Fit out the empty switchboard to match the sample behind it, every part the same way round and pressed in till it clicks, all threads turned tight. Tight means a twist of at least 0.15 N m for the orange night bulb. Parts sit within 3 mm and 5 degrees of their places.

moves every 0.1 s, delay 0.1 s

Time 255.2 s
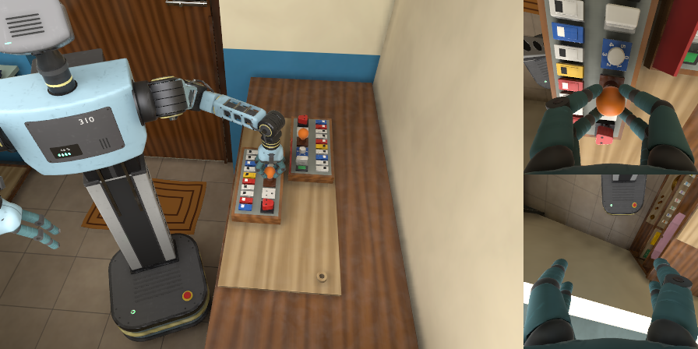C549 R373674353500600500595500532112t519434631i519566631m481566631r481434631e298626363 L505752474500600500600500494020t519518630i519481630m481482630r481518630e439698511

L500504501500582500500e498502498
L500504501500582500500e498502498
L500504501500583500500e499501499
L500504501500583500500e499501500
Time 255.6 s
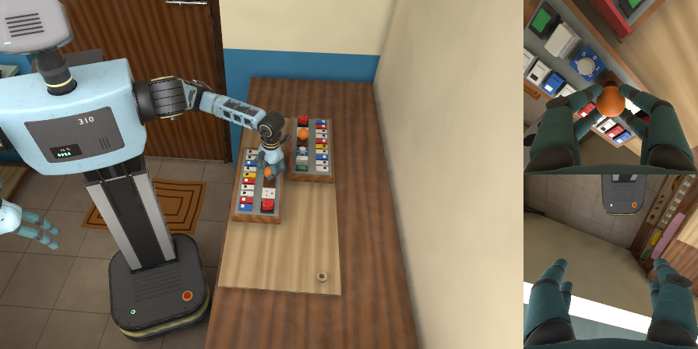C549 R373674353500600500595500532112t519434631i519566631m481566631r481434631e298626363 L505752474500600501559501419020t519518630i519481630m481482630r481518630e438698510

L500504501500583500500e499500500
L500504501500582500500e499500500
L500504501500582500500e498502499
L500504501500582500500e498503498
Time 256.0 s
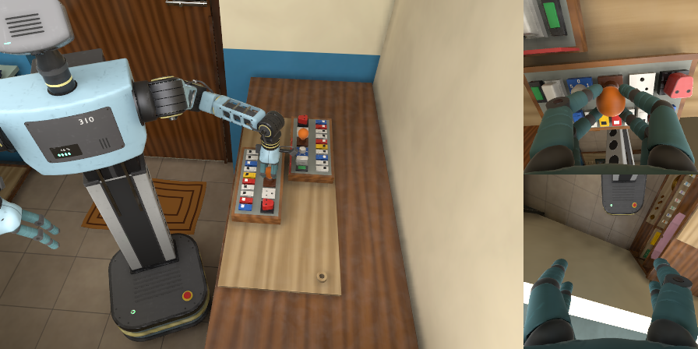C549 R373674353500600500595500532112t519434631i519566631m481566631r481434631e298626363 L505752475500600501463501407020t519518630i519481630m481482630r481518630e438698510

L500504501500583500500e498503498
L500504501500583501500e501496502
L500504500500579501500e505487509
L500504500500558501500
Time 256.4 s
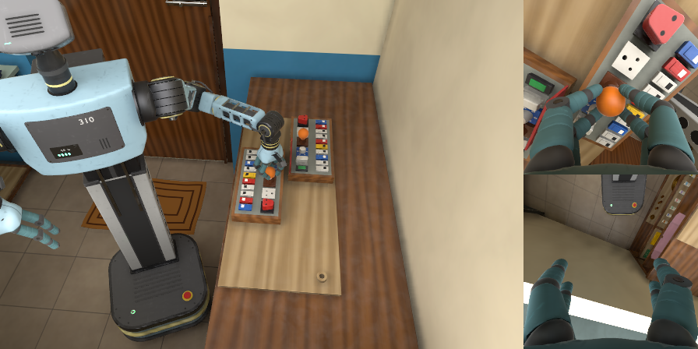C549 R373674353500600500595500532112t519434631i519566631m481566631r481434631e298626363 L505752475501600500408501460020t519518630i519481630m481482630r481518630e438698510

hold
hold
hold
L500504500500502500500t499491497i501518493m501516494r501482493
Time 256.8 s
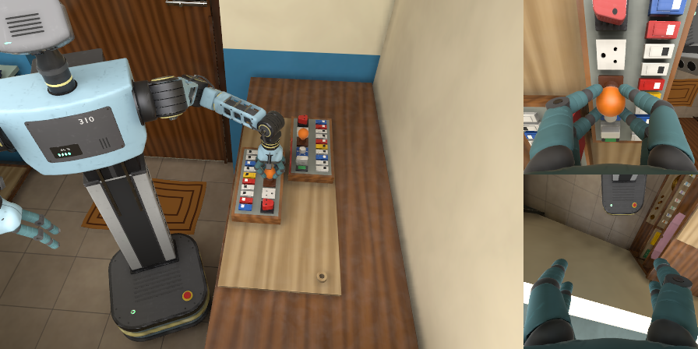C549 R373674353500600500595500532112t519434631i519566631m481566631r481434631e298626363 L505753475500600500400500509020t519518630i519482630m481482630r481518630e439695513

Li501518493m501516494r501482493
Li501518493m501516494r501482493
Lt499493498i501513495m501512496r501486495
L500503500t500498500i500505499m500504499r500495499
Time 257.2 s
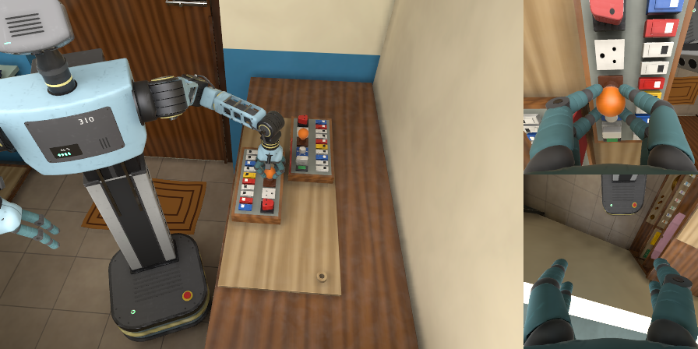C549 R373674353500600500595500532112t519434631i519566631m481566631r481434631e298626363 L505752475500600500401500510022t519519630i519481631m481481630r481519631e439695513

L500502500t500501500i500499500m500499500r500501500
Lt500503500i500497500m500497500r500503500
L500501500500496500500t500505500i500495500m500496500r500505500
L500501500500475500500t500504500i500496500m500496500
L500500501500451500500e491521485
L499500501500433500500
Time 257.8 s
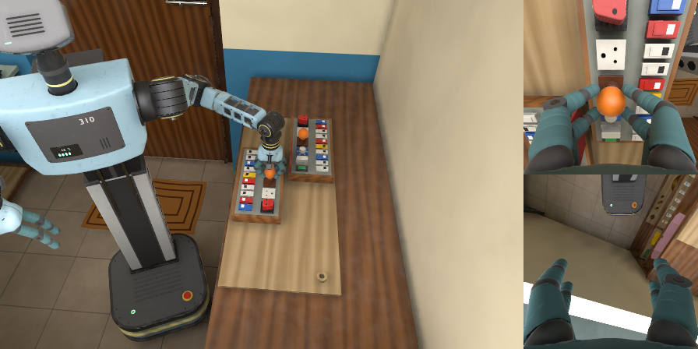C549 R373674353500600500595500532112t519434631i519566631m481566631r481434631e298626363 L506753475500600500400500504030t519523630i519477631m481478630r481523631e439695512

L499501500500424500500i500499500m500499500r500502500e487534472
L499501500500420500500t500501500i500499500m500498500e490527476
L499501500500419500500i500499500e494518483
L500501500501419500500t500502501i500499500r500501500e498509491
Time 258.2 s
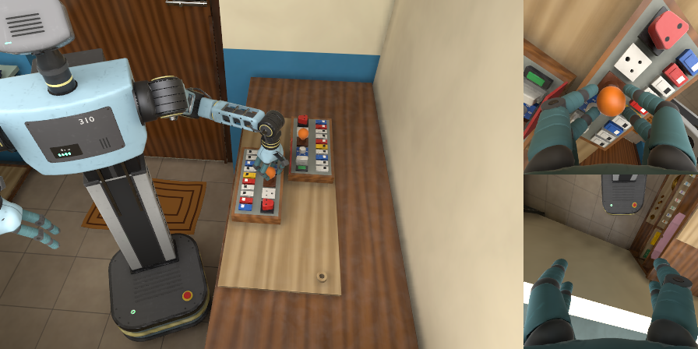C549 R373674353500600500595500532112t519434631i519566631m481566631r481434631e298626363 L505752475500600500425500434032t519524630i519476631m481476630r481525631e436704505

L500501500501419500500e500502498
L500501500501418500500e501500500
L499501500500418500500e500500500
L499501501500418500500e500502499
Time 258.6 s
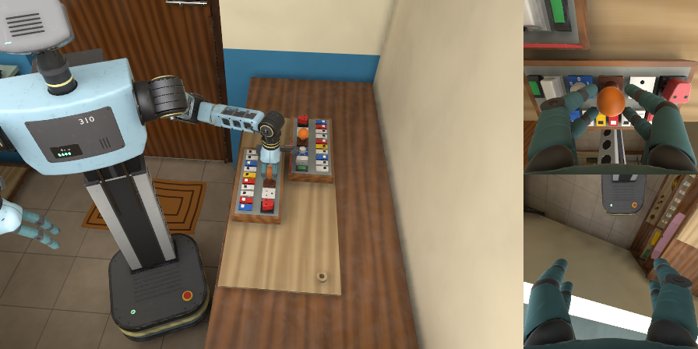C549 R373674353500600500595500532112t519434631i519566631m481566631r481434631e298626363 L506752475500600500504500400035t519526631i519475631m481475630r481526631e435706503

L499501501500419500500e500500501
L500501500500419500500e501499501
L500501500500419500500e501499500
L500501500500419500500e501500499
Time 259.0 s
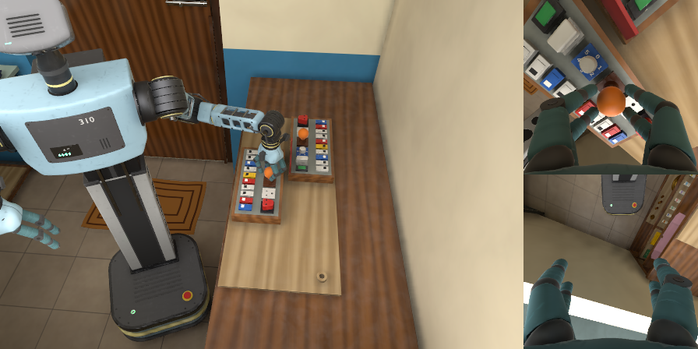C549 R373674353500600500595500532112t519434631i519566631m481566631r481434631e298626363 L505752475500600500586500449035t519526631i519475631m481475630r481526631e435706503

L500501500500418500500e500501499
L500500500500418500500e500501499
L500500501500418500500e500501499
L500501501500419501500e501499501
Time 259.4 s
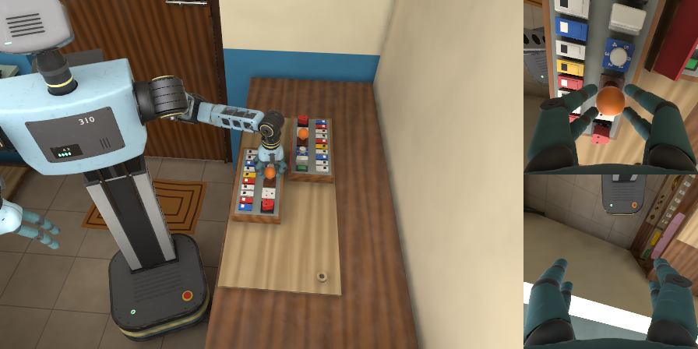C549 R373674353500600500595500532112t519434631i519566631m481566631r481434631e298626363 L505752475500600500597500524035t519526631i519475631m481475630r481526631e435707503

L499501501500419501500t500495500i500504500m500504500r500495500e500500500
L499501500500419501500e500500500
L500501500500422500500t500495500e500499501
L500501500500443500500t500497500i500504500m500504500r500496500e500498502
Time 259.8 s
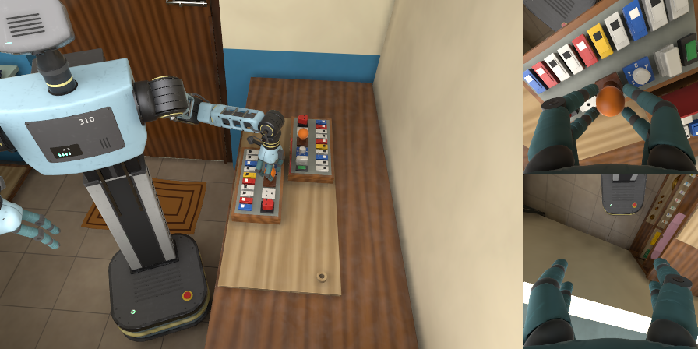C549 R373674353500600500595500532112t519434631i519566631m481566631r481434631e298626363 L505752475500600500543500590029t519523631i519477631m481477630r481523631e435707503

L500502500500467500500t500497499r500496499
Lt500493498i500510498m500510498r500490497
Lt500488496i500516494m500516494r500483494
Li500518493m500517493r500482493
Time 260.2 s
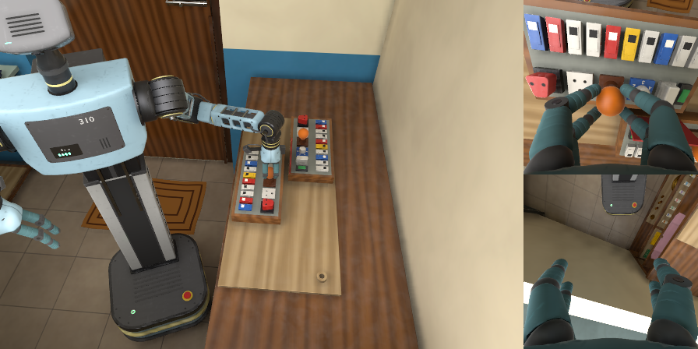C549 R373674353500600500595500532112t519434631i519566631m481566631r481434631e298626363 L505752475500600500495500600023t519520631i519480631m481480631r481519631e435706503

Lt500493497i500511496m500510496r500489496
Lt499494498i500510497m500509497
Li500509497m500508497r500490497
L500501501500504500500i500510496m500510497r500489496
L500503500500524500500
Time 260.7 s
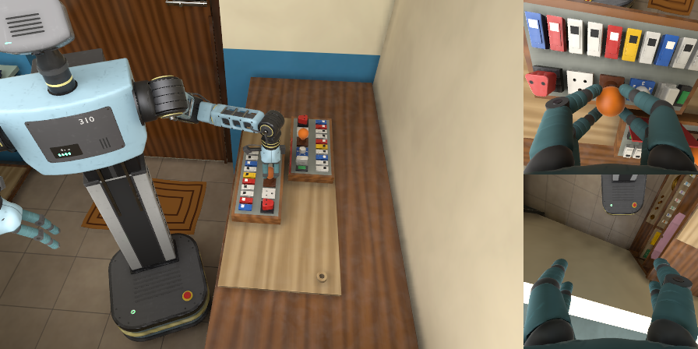C549 R373674353500600500595500532112t519434631i519566631m481566631r481434631e298626363 L505752475500600500495500600021t519518630i519481630m481481630r481518630e435706503

L500504500500548500500
L500504500500567500500
L500504500500577500500t500492498i500513496m500512496r500487496e508478518
L500504501500581500500t500491497i500515495m500514495r500485495e504488510
